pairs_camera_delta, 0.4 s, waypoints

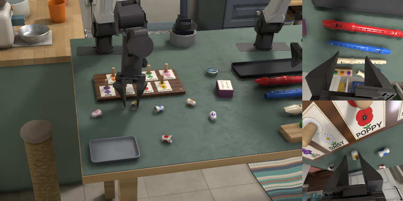R -57 9 1168, -6 98 16, 100 7 -7, 34. L 458 -109 1195, -7 82 57, 99 1 11, 75. Camera 678, 3 -83 -56

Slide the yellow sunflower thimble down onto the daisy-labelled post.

R: position x=+3 y=-4 z=+9 rotation rx=-10.5 ry=-0.4 rz=+0.6 | L: position x=+0 y=+0 z=+0
